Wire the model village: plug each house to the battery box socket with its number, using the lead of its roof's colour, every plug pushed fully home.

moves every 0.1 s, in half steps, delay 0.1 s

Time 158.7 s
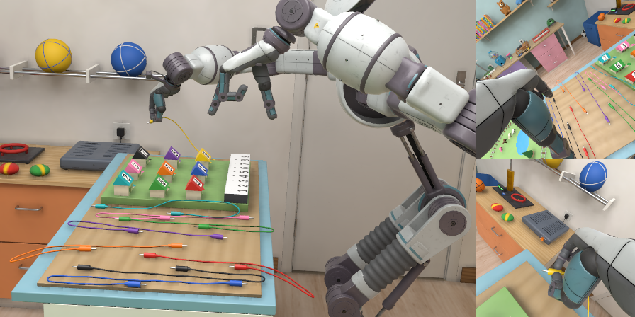C517 R429638815491599496459500591000t525543633i528570636m508556580e532584870 L505581608500600500600500491083t521514652i522375654m508445593e624571555

R549498480508466481500i500496498
R549500480510466481500
R549500480512466481500i501497499e509482509
R549500480512466483500e513484512
R547498477514466485500e511486509
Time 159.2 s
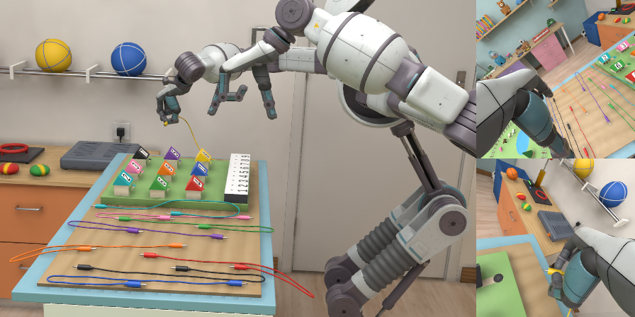C517 R442638811506600505434500575000t525543633i528570636m509556580e536581873 L505581608500600500600500491083t521514652i522375654m508445593e623571555

R549500478514466485500e509488507
R551500478516466486500t501503499e507486507
R553500478516466486500t501504499i500496498
R553498476516466488500
R555500474518466488500
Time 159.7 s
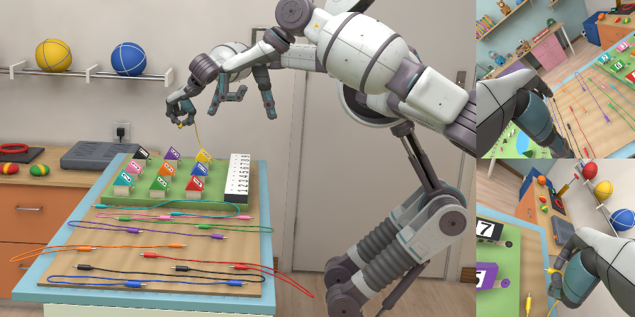C517 R456638806513597522414500552000t525543633i527570636m509556580e538578875 L505581608500600500600500491083t521514652i522375654m508445593e623571555

R560500473519466490500
R564502471519466490500e504486504
R570510470519466490500
R570524470519468492500
R557550474515476496500
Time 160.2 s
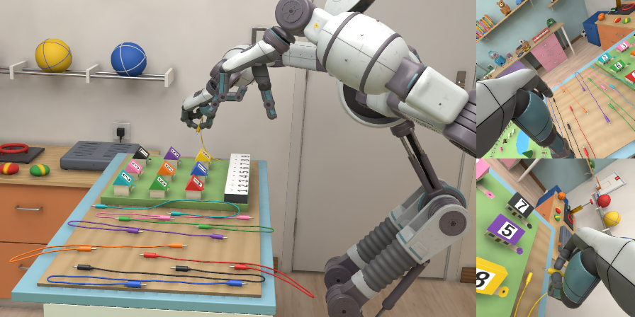C517 R472640799510590542403500524000t525543633i527570636m509556580e539577876 L505581608500600500600500491083t521514652i522375654m508445593e623571555

R540570483508484497500e496528496
R519576492e496528496
R506568497500498498500
R500554500
R500538500
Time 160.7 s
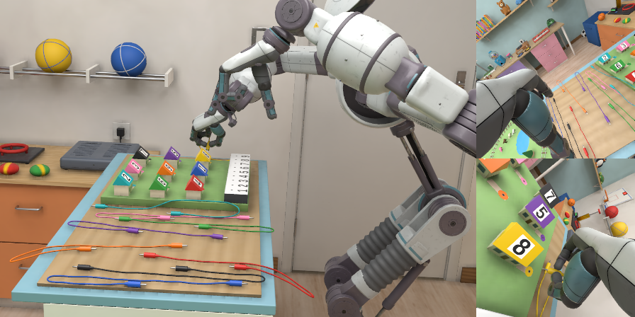C517 R477656797508588547401500517000t525543633i527570636m509556580e538584874 L505581608500600500600500491083t521514652i522375654m508445593e623571555

R500520500
hold
hold
hold
hold
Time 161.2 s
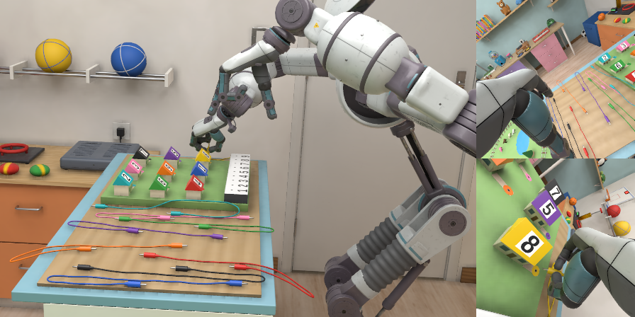C517 R477659797508588546401500517000t525543633i527570636m509556580e538586874 L505581608500600500600500491083t521514652i522375654m508445593e623571555

hold
hold
hold
hold
hold
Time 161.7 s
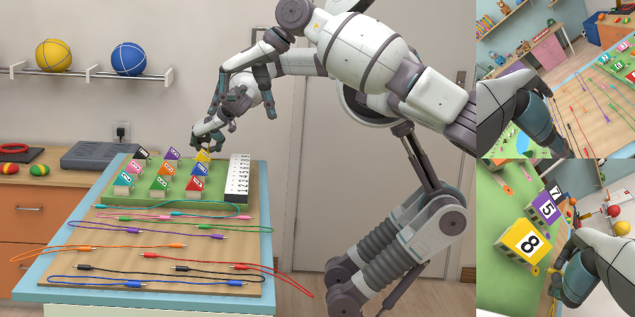C517 R477659797508588546401500517000t525543633i527570636m509556580e538586874 L505581608500600500600500491083t521514652i522375654m508445593e623571555

hold
hold
R507504493
R514508485
R514512487
R504512496
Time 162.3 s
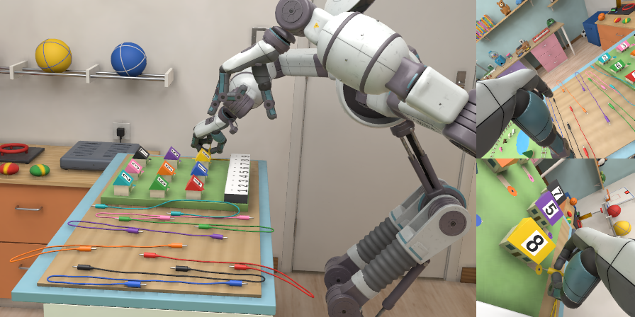C517 R479660795508588546401500517000t525543633i527570636m509556580e537587873 L505581608500600500600500491083t521514652i522375654m508445593e623571555

R500512504
R498508504
R498506502
R498506498
R498504496
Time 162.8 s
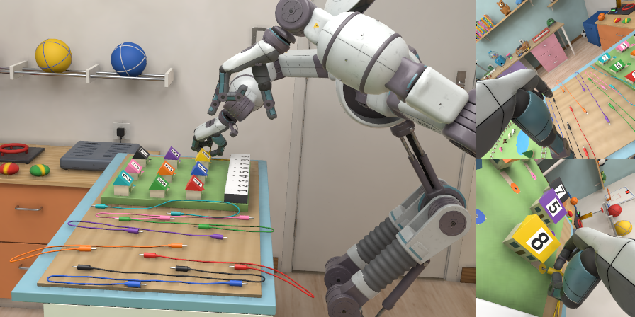C517 R479662796508588546401500517000t525543633i527570636m509556580e537588873 L505581608500600500600500491083t521514652i522375654m508445593e623571555

R501502494e493494495
R501500494
R499498494
R499496492
R499496490
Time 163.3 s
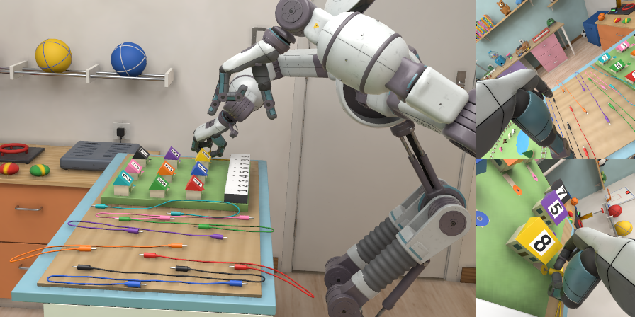C517 R479662794508588546401500517000t525543633i527570636m509556580e535587872 L505581608500600500600500491083t521514652i522375654m508445593e623571555

R497496488
R497496488
R497498488
R497498488
R497500488
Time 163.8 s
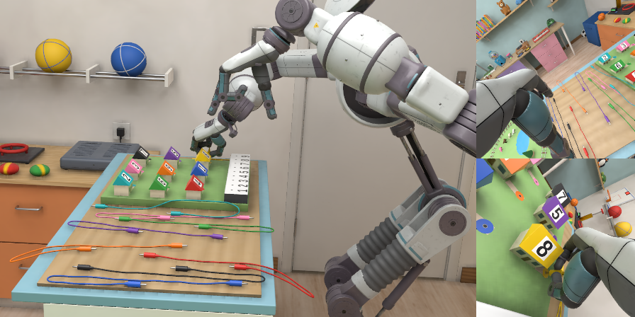C517 R478661791508588546401500517000t525543633i527570636m509556580e533588870 L505581608500600500600500491083t521514652i522375654m508445593e623571555

R499500488
hold
Rt499504498
hold
hold
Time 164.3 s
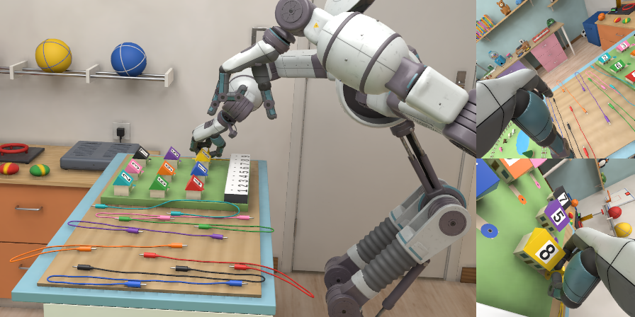C517 R478661790508588546401500517000t524543633i527570636m509556580e531588869 L505581608500600500600500491083t521514652i522375654m508445593e623571555

Rt500507497i501492496m500499501
R500502498t501510495i502489494
R500506498t501511495i502488494m500500499
R500510500t502513494i503487493
R502514500t502515493i503484491
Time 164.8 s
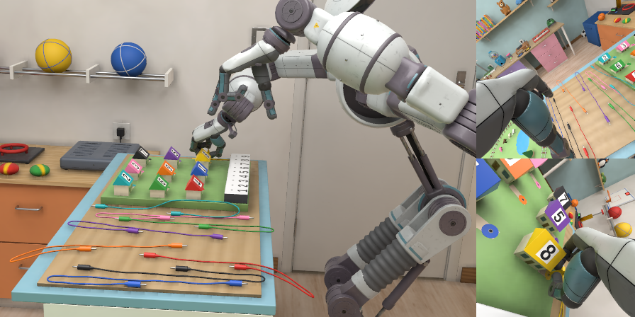C517 R478662789508588546401500517000t524543633i527570636m509555580e531589869 L505581608500600500600500491083t521514652i522375654m508445593e623571555

R502514500t503517491i504482489
R502512500t503519490i502480487
Rt503518490i500484489m500500499
R498500502t504519490i503485490
R498496502t504516492i503487492
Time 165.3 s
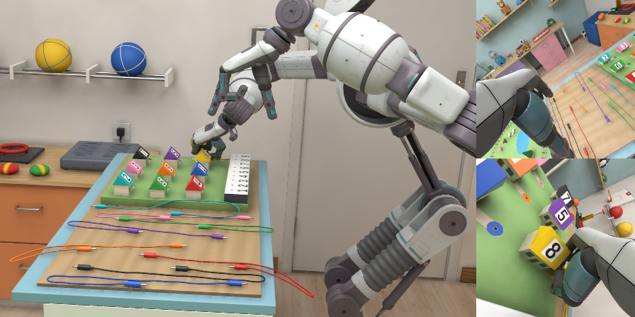C517 R479664789508588546401500517000t523549631i529563633m509556579e531590868 L505581608500600500600500491083t521514652i522375654m508445593e623571555

Rt503514493i502488493m500500501
Rt503513494i502489494m500500502
Rt503515493i502488493
Rm500500502
Ri502487493
Rt502513494i501489494m500499502
